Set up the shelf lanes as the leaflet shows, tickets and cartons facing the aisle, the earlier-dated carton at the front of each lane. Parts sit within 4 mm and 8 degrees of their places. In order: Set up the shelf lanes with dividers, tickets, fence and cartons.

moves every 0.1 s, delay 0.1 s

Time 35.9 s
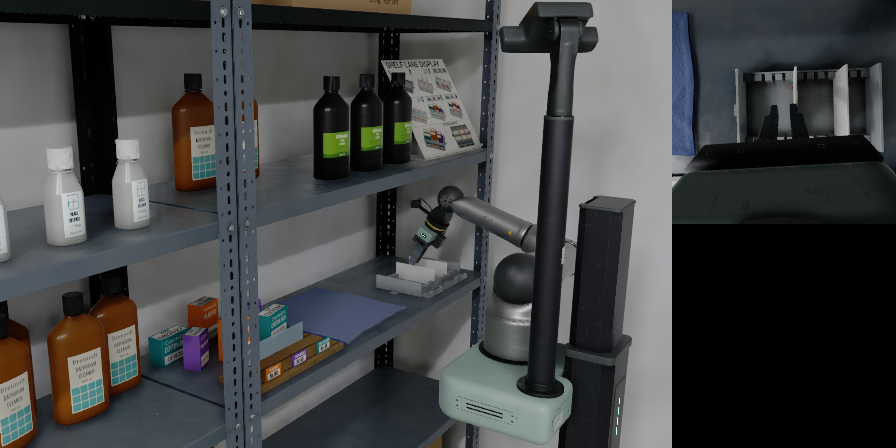C514 R558662782459588525551500586016e649637712

R475501452498486496500e495498503
R474502451498485496500e493499504
R474503450498485495500e490497506
R474503450498486495500e488496507
R474502451498486496500e485496508
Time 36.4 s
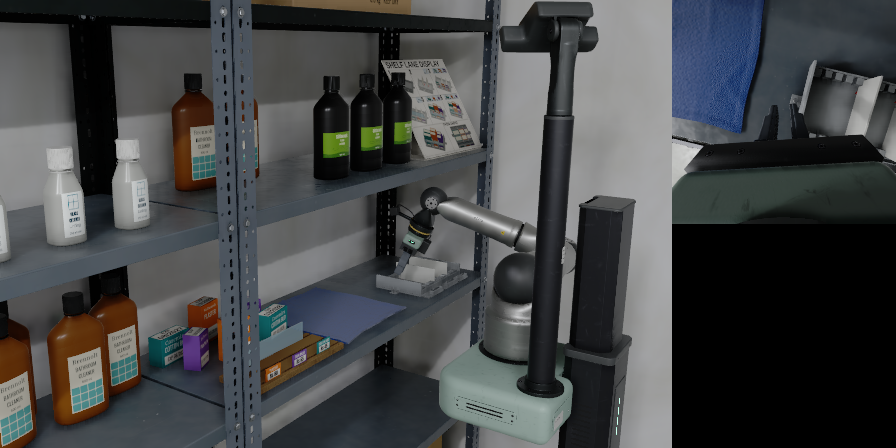C514 R545662755462592512527499596016e646636714

R475502452498485495500e483496509
R475502451499485495506e480493510
R475502451499486496500e477493510
R475502452500486495500e474494511
R475501452500486495500e468493511
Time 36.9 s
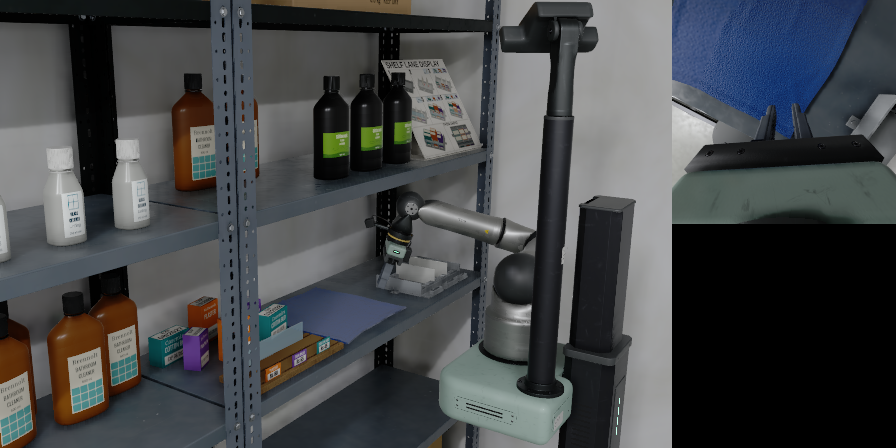C514 R531663728468595500499500600022e636633719

R475501452500486496500e466492511
R475501452500486496500e464491510
R475501452500486495500e458492509
R475500453501486495500e455489508
R475502452501486496500e453492505
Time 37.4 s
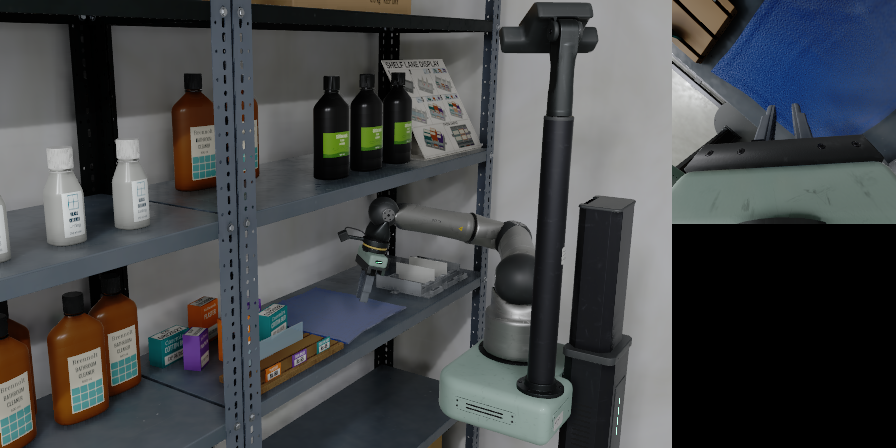C514 R518664701478597494472500596022e616628724

R475501452501486496500e451491502
R476501452502486496500e449490499
R476501453502486496500e446491495
R475500453502486496500e444491491
R475500453502487497500e445489487
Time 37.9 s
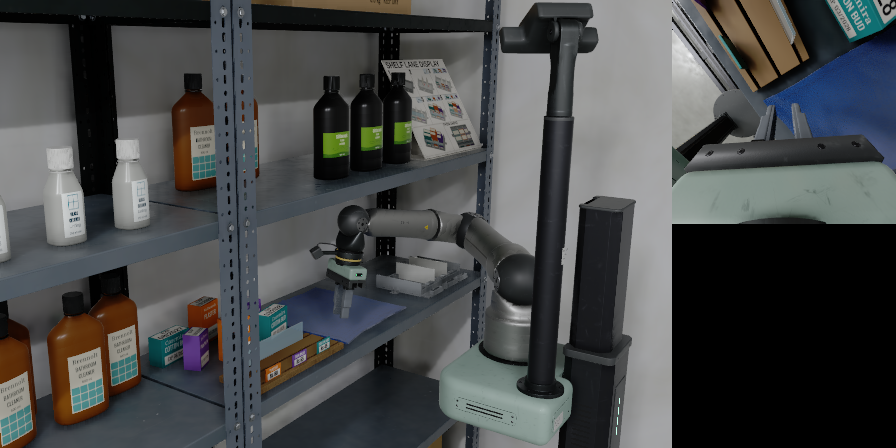C514 R504665674488599493448500585022e587623724

R476500452503487497500e445489483
R476500453503486497500e444492478
R475502454503486497500e445495474
R477503456503487497500e450494472
R479504460503488497500e457497473
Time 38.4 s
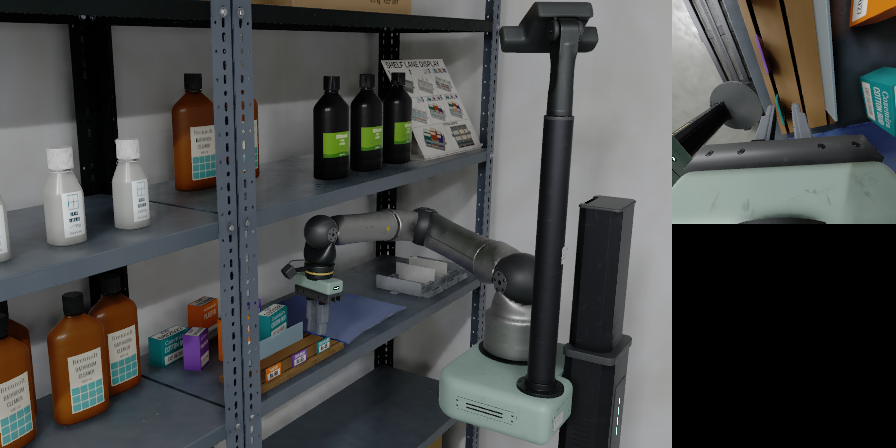C514 R491665648496600497427500569022e556618713

R484504470502491498500
R489504480501494499500
R495502490
hold
R500500500
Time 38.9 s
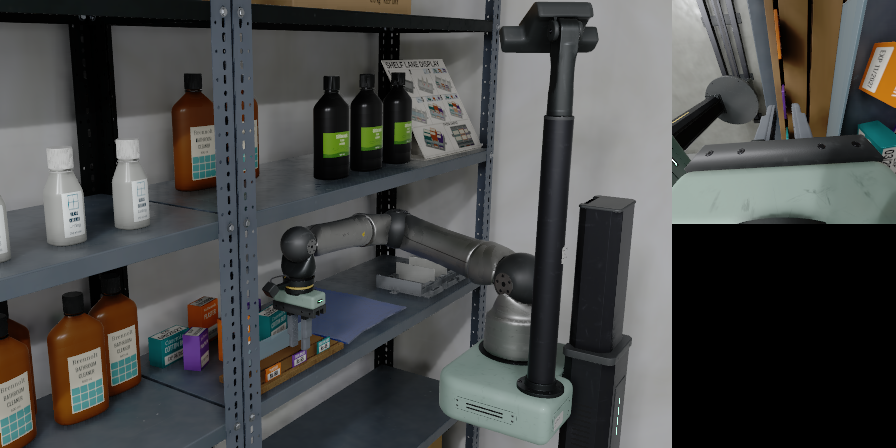C514 R483667633500600500418500557022e541616702

hold
R500501500
R500505501
R500510501
R500513500
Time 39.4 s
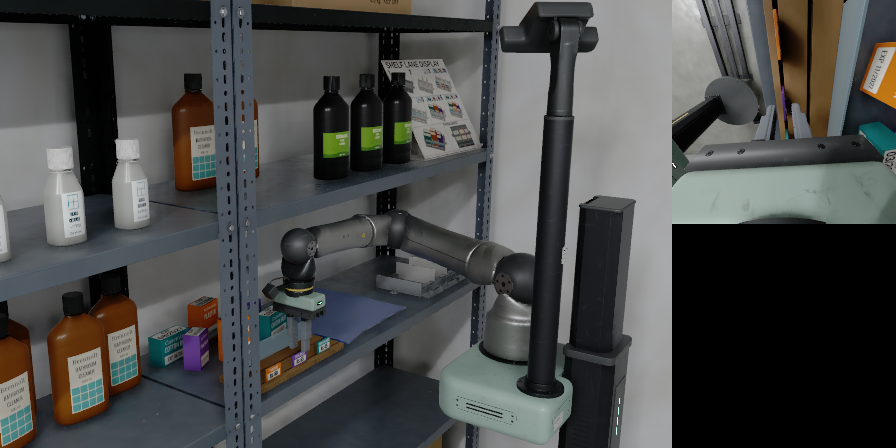C514 R483669633500600500418500557022e541617702

R500514500501500501500
R500512500e499508500
R500507500
R500503500
hold
